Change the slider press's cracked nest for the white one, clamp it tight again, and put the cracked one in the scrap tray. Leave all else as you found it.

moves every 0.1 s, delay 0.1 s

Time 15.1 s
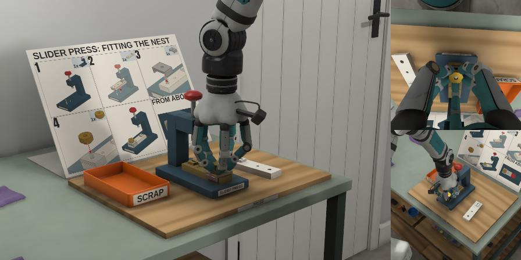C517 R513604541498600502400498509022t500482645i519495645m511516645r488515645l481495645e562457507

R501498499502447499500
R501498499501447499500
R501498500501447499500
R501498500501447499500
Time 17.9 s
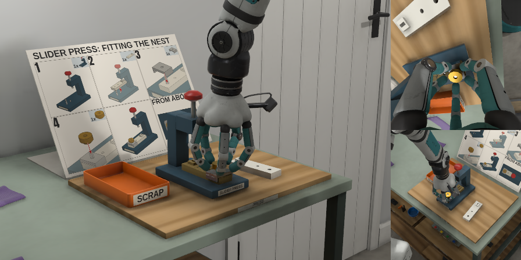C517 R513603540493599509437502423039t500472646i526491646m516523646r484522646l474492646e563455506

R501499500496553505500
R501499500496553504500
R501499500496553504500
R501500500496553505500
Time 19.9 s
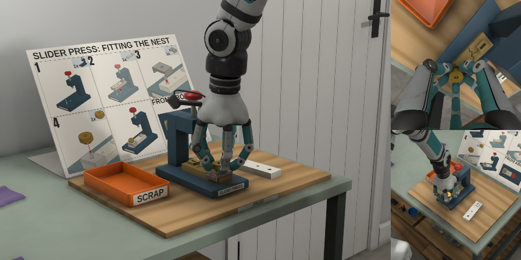C517 R513603541495600506588502548033t500476646i523493646m515520646r485520646l477493646e563455506

R500499500497500498500t500504500i496501500m498497500l504501500
R501499500497498497500t500504500i500499500m497496500r503496500l504501500
R501500500499480498500t500501499i496501498m498498499r501498499l503501499
R501500500501460499500t500506497i488504494m494492495r506492495l509503495
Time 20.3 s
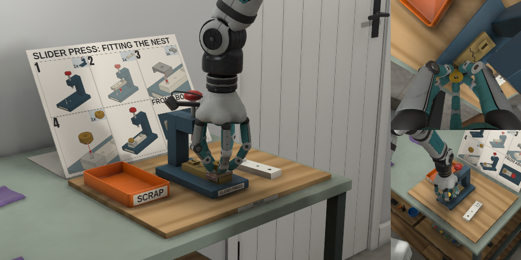C517 R513603541499600502586500551026t500479647i522493647m513517647r487517647l480493647e562457507

R501499500501449499500t500511493i481506489m491487490r510487490l515506490
R501499500501447499500t500514492i478507486m489483487r513484487l519507487
R501498500501447499500t500515491i476508485m488481486r514483486l521507486
R501498500501447499500i476508485m488481486r515483486l521507486
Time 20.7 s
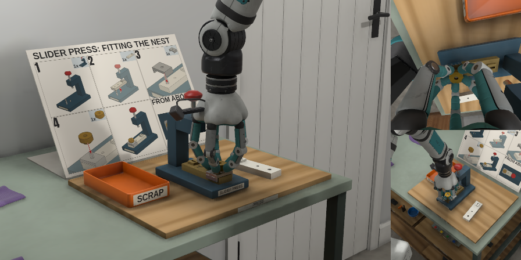C517 R513604541499600502530498595022t500481645i519494645m511516645r488515645l482494645e562457507

R501498500501447499500
R501498500501447499500i477508485
R501498500501447499500m488480486
R501498500501447499500
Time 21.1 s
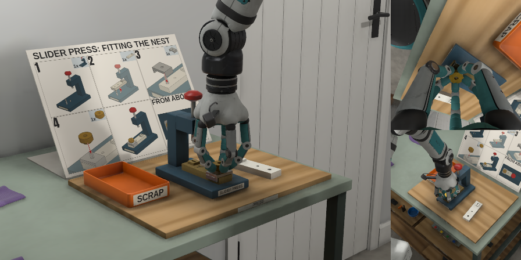C517 R513604541499600502454497589022t500481644i519494645m511516645r488515645l482495645e562457507

R501498500501446499500
R501498500501446499500
R501497499501447499500
R501498499502447499500r516483486l522506486
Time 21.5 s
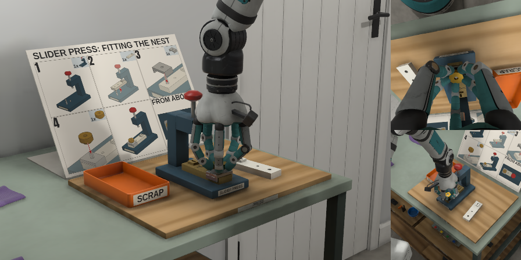C517 R513604541498600502405498530022t500481644i518494645m511516645r487515645l482495645e562457507

R501498499502447499500
R501497499501447499500
R501498499501447499500
R501498499501447499500
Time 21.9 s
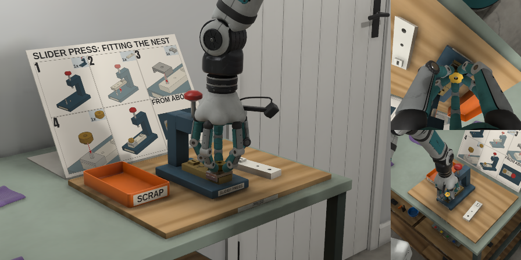C517 R513604541498600502411499455022t500481645i518493645m511516645r487515645l482494645e562457507

R501497499501447499500i478509486r517484486
R501498499501447499500
R501498499502446499500
R502497499502446500500
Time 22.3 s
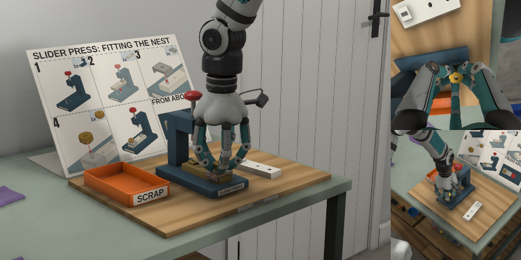C517 R513604541498600502468501405022t500481645i518493645m511516645r488515645l482494645e562457508

R502498499501447500500
R502498499501450499500t500512494i482508489m491484490r514486489l518505489
R502497499502467500500t500505498i493503497m497494497r506495497l507502497
R502498499503486502500t500499500i500500501m500500501r500501500l499500500
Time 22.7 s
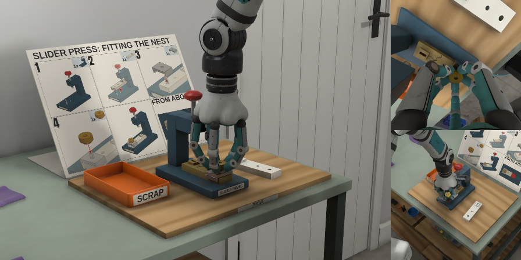C517 R513604541498600502541503409022t500481645i519493645m511516645r487515645l482494645e562457507

R502498499503497503500i501500500m500501500
R502498499503500503500t500500499m501501499r500501499
R501499499503501502500t500500499i500500499m501501499l500500499
R501499499502500502500t500498499i502500499m502502500r499502500l498499499
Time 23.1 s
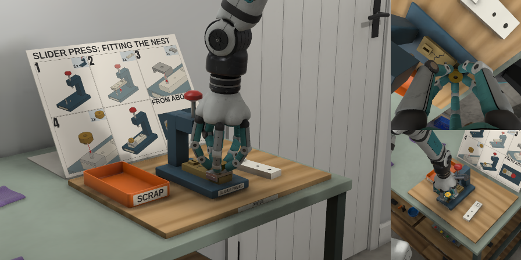C517 R513603541494600506545508411026t500478646i521493646m512517645r486516645l480493646e563455506

R502499499501500502500t500497499i503499499m502503500r498503500l497499499
Rm502502500
R501499500t500499500m501501500
Rm501501501l498499501
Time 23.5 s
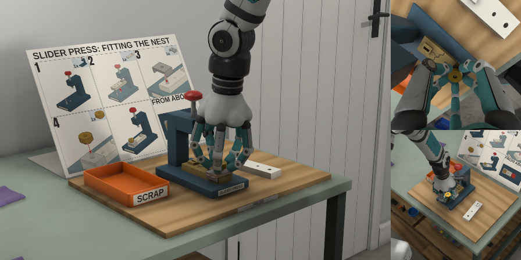C517 R513603540492599508545510411032t500475645i523492645m514520645r484519645l477492645e564455506

R501499500500502500500t500498501i502500501m502502501r499502501l497499501
R501499500499519501500t500498501i502500501m502502501r499503501
R501499500497538503500t500497501i502500501m502502501l498500501
R501499501496548504500t500498501i502500501r500502501l498500501
R501499501496552504500
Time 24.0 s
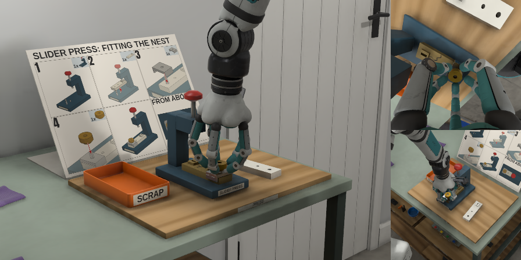C517 R513603540493599508519509402037t500474646i525492646m516521646r484521646l475491646e563455506

R501499500496553504500
R501500500496553504500
R501499500496553504500
R501499500496553504500
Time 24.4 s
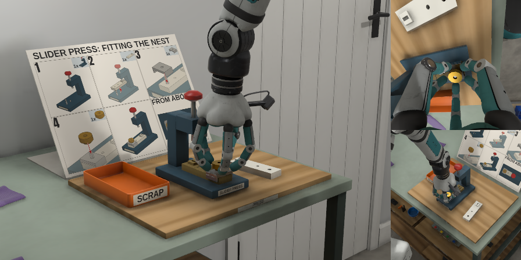C517 R513603540493599508445503416039t500472646i526492647m516522646r484522647l474492646e563455506

R501499500496552504500
R501499500496552504500
R501499500496553504500
R501499500495553504500
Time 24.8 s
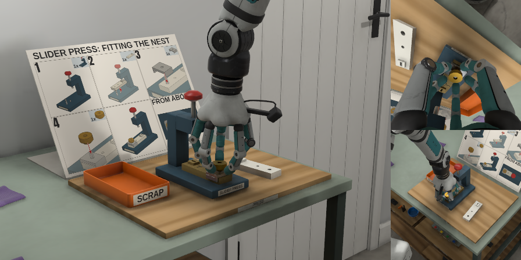C517 R513603540493599508402495479039t500472646i526492647m516522646r484522647l474492646e563455506

R501499500495553504500
R501499500496553504500
R501500500496552504500
R501500500496552504500
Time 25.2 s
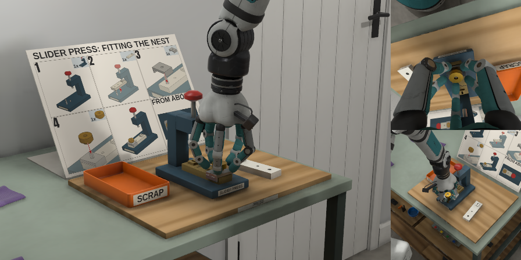C517 R513603540493600507416490554039t500472646i526492647m516522646r484522647l474492646e563455506

R501499500496553504500
R501499500496553504500
R501499500496553505500
R501499500496553505500
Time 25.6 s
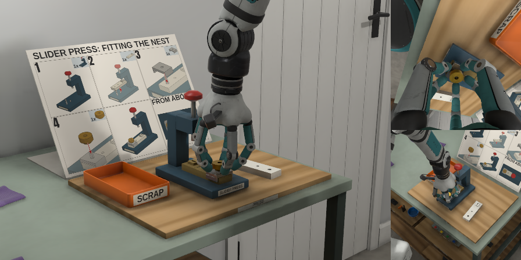C517 R513603540493599507479492597039t500472646i526492647m516522646r484522647l474492646e563455506

R501499500496552504500
R501499500496552504500
R501499500496553504500
R501499500496552504500i499500500r501499500l501500500
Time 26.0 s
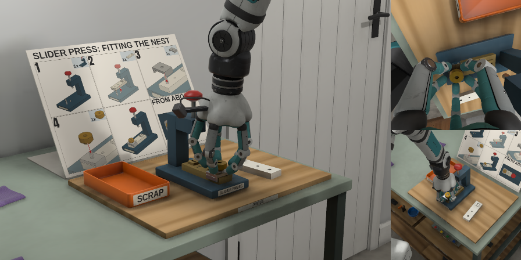C517 R513603540492599507553498585039t500472646i526492647m516522646r484522647l474492646e564455506

R500499500497535502500t500504500i495501500m498497500r503496500l504501500
R500499501497514499500l505501500
R500499501497503498500t500504500i495502500m497496500r503496500
R501499501497500497500t500504500i495502500m497496500r503496500l505502500
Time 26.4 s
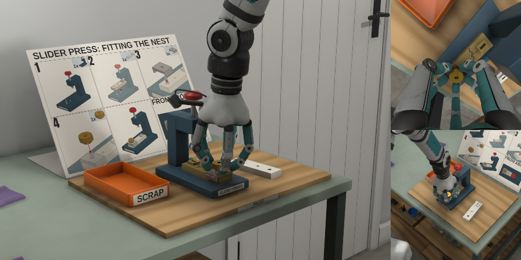C517 R513603540493600506588503548034t500475646i523492647m515521646r486520647l476492647e563455506

R501500500498500497500t500504500m497496500l505502500
R500500500498498497500t500504500i499500500r502497500
R500499500499482498500t500503498i493502496m497496497r504494496l505502497
R501499500500462499500t500509495i483505490m491487491r510486490l514504491
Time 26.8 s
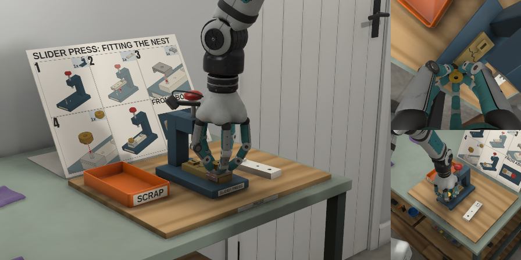C517 R513603541498600503588501548026t500479646i521493647m512517647r487518647l480494647e562457507

R501499500501450499500t500515490i475508483m486480484r516479483l522507484
R501499500501447499500t500515491i475508484m486480485l522508485
R500498500501447499500t500515491i476509484r516480484
R501498500501447499500l521506486
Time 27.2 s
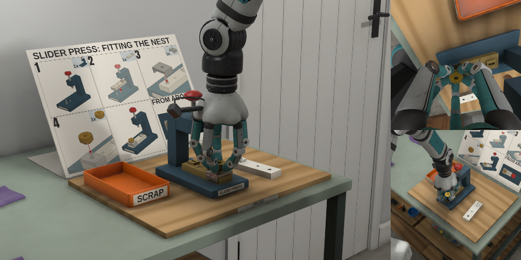C517 R513604541498600502541499591023t500481645i518493646m511516645r488515646l482495645e562457507

R500498500501447499500l522506486
R500498500501447499500t500514492i477509485r517481484
R500498500501446499500
R500498500501446499500
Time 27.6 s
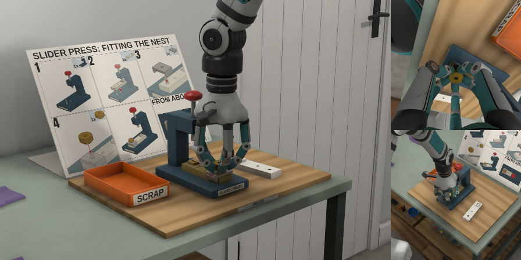C517 R513604541498600502465498594022t500481645i518493645m511516645r487515646l482495645e562457507

R500498500501447499500
R500498500501447499500
R500498500501447499500
R500498500501447499500
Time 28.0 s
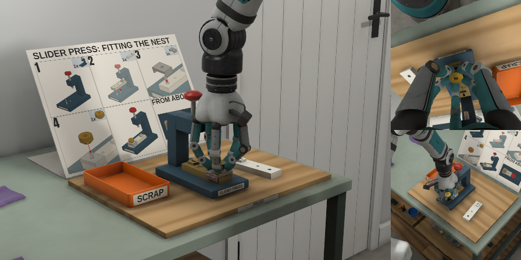C517 R513604541498600501409498541022t500481645i518493645m511516645r487515646l482494645e562457507

R500498500501447499500
R501498500501447499500
R501498499501447499500i477510485r518482484
R501498499502447499500
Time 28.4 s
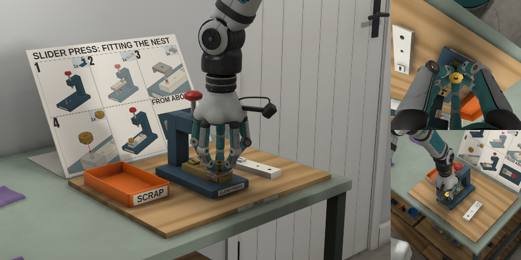C517 R513604541499600501406499465022t500481645i518493645m511516645r487515646l482494645e562457508

R501498499502447499500
R501498499501447499500
R501498500501447499500
R501498500501447500500
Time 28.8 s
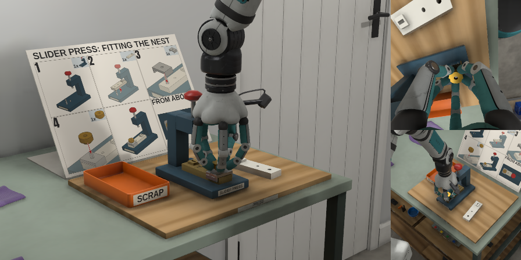C517 R513603541499600502458502409022t500481645i518493645m511516645r488515646l482494645e562457507

R501498499501447500500
R501498500501448499500t500512493i481509488m489483488r515484487l519505488
R501498499502464500500t500505498i492504496m495493496r507493496l508502496
R501498499503485502500t500499500i500500501m500500501r500500501l500500501
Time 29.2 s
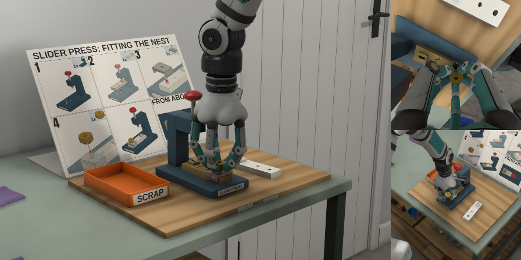C517 R512603541499600502533502406022t500481645i518493645m511516645r488515646l482494645e562457507

R501498499503497503500i501500500m500501500r500501500l499500500
R501498499503500503500t500500499r500501499
R501499500503500503500t500500499i500500499m500501499r500501499l499500499
R501499500503500503500t500499499i501500499m501502499r499502499l498500499
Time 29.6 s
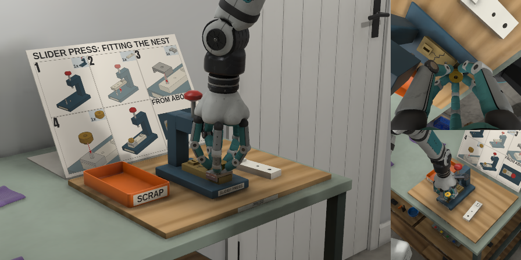C517 R513603540496600506546507411026t500478646i521492647m512517646r487517646l480493646e563456506

Rt500496500i503499499m502503500r497503500l496499500
Rm502503500r498503500l497499500
Rt500498500r499502500
Rt500499501i503499501m502502501r499502501l497499501
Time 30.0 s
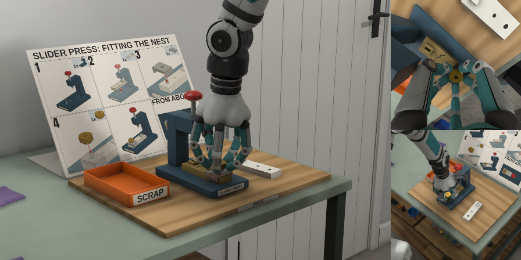C517 R512603540493599509545511412033t500475645i523492646m514520645r485519646l478493646e563455505

R502499500500502500500t500499501r499502501
R502499500499517502500t500498501i503500501m502502501l497499501
R501499500497536503500
R501500500496548504500r500501500
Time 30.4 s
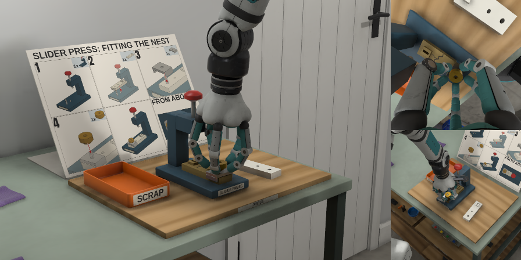C517 R513603540493599509530511405037t500473646i526491646m516522646r484521647l475492646e563455505

R501500500497552505500
R501499500497553505500t500499500
R501499500496552505500
R501499500496552505500
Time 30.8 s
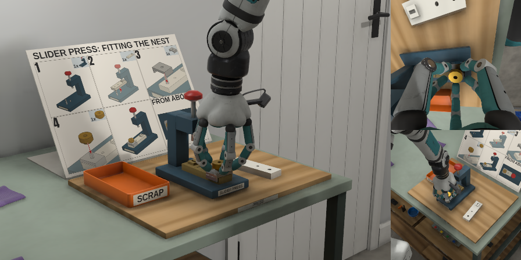C517 R513603540493599509455505411039t500472646i526492647m516522646r484522647l474492647e563455505

R501499500496553504500
R501499500496553504500
R501499500496553505500
R501499500496553505500
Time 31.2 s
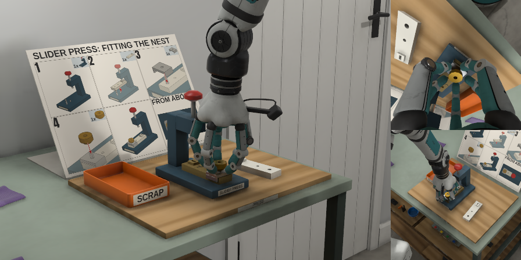C517 R513603540494599509405497467039t500472646i526492647m516522646r484522647l474492647e563455505

R501499500496552505500
R501499500496552505500
R501499500496553505500
R501499500496553504500
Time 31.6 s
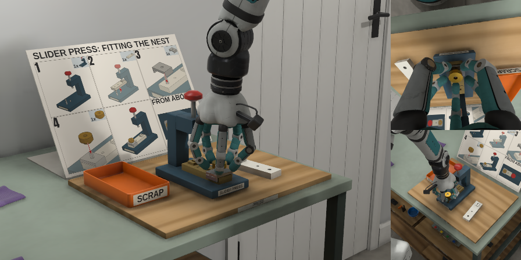C517 R513603540493599509410490543039t500472646i526492647m516522646r484522647l474492647e563455505

R501499500496553504500
R501499500497553505500
R501499500497553505500
R501499500496552505500
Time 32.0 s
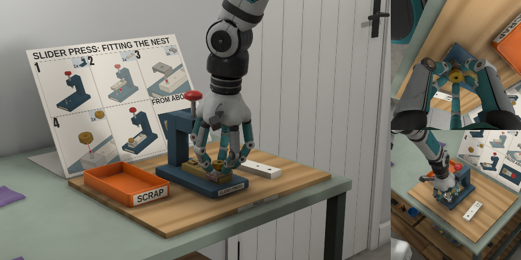C517 R513603540493599509468489594039t500472646i526492647m516522646r484522647l474492647e563455505

R501500501496552505500
R501500501496553505500
R501499500496553505500
R501499500496553505500
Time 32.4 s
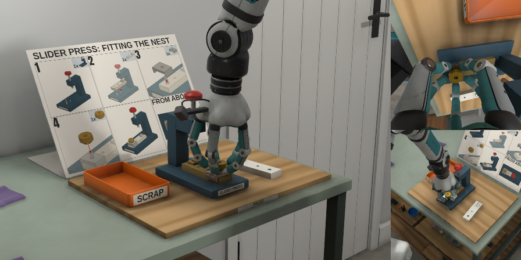C517 R513603541493599509543495590039t500472646i526492647m516522646r484522647l474492647e563455506

R501499500496552504500i499500500r501499500l501500500
R501499500497537502500t500503500i496501500m498497500r503497500l504501500
R501499500497516500500t500505500i495501500r503496500l505501500
R501499500497504499500i495502500m497496500r503496500
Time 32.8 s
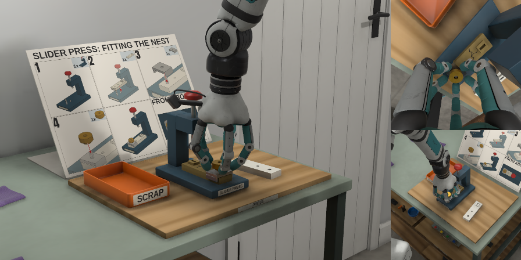C517 R513603540494600508588501548036t500473646i525492647m516522646r485521647l476492647e563455506

R501499500497500498500t500504500i495502500m497496500r503495500l505502500
R501500500497499497500t500504500i496502500m497496500
R501500501497499497500t500504500i499500500l503501500
R501499500498485498500t500502499i494502497m497496498r504495497l505501497
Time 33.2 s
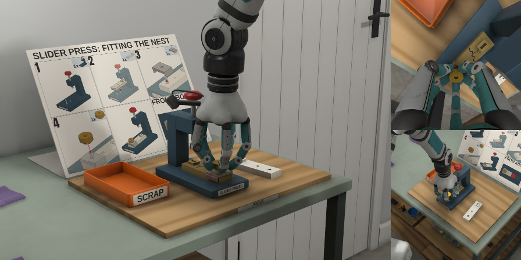C517 R513603541498600503588501548027t500478646i521493647m513517647r487517647l480494647e563456507

R501499500500464499500t500509495i485505491m492489492r510487491l514505491
R501500500501450499500t500515490i476508484m487481485r515480484l522508485
R501499500501447499500t500517490i475508484m486480485r516479483l522508485
R501498500501447499500
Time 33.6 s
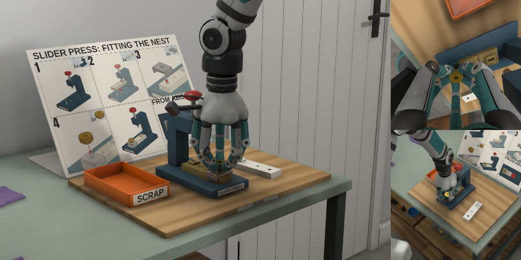C517 R513603541499600502551499586023t500480645i519494646m511516645r488516646l483494645e562457507

R501498500501447499500t500515491
R501498500501447499500
R501498499501447499500
R501498499501447499500
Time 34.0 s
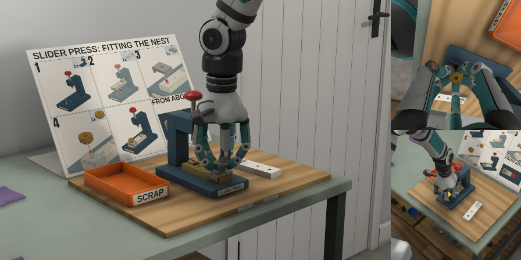C517 R513603541498600502476498597023t500480645i519493645m511516645r488516646l483495645e562457507

R501498499501446499500
R501498499501446499500
R501498499501447499500
R501498499501447499500
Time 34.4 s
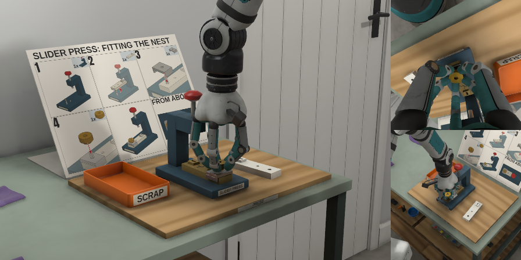C517 R513603541498600502414497552023t500481645i518494645m511516645r488516646l482495645e562457507

R501498499501447498500t500514492i478509486m488480486r517480483l522506486
R501498499501447498500
R502498499501447499500
R502498499501447499500
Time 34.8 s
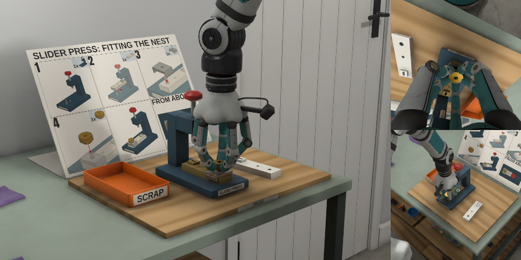C517 R513603541499600502403499477023t500480645i518494645m511516645r488516646l482494645e562457507

R502498499501447499500
R502498499501447499500
R502498499501447499500
R502498499501447499500
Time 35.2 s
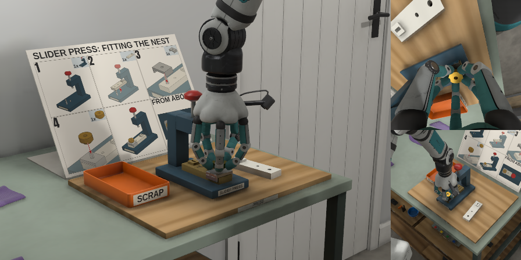C517 R513603541498600502447501415023t500480645i518494645m511516645r488516646l482494645e562457507

R502498499501446499500
R502498499501446499500
R502498499501448499500t500514492i480509488m490483488r516482485l521507487
R502498499502463500500t500507497i491504495m495492495r507491494l510503495
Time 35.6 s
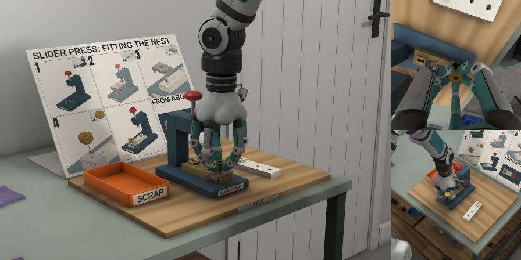C517 R513603541499600502523502403023t500480645i518493645m511515645r488515646l482494645e562457507

R502498499503483502500t500500499i500501500m499500500r500500501l500501500
R502498499503496503500t500499500i500500499m500501500r500501500l499500500
R502498499503500503500i500500499r500501500
R502499499503500503500t500500499i500500499m501501499r500501499l500500499
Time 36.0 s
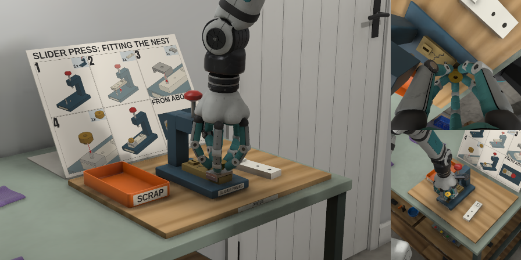C517 R513603540496600505545506411026t500477646i520493646m511517645r487516647l480493646e563456506

R502499500503500503500t500499499i501500499r499502499l499500499
Rt500497499i503499500m503503500r498503499l497499499
R501499500r498503500l497500499
hold
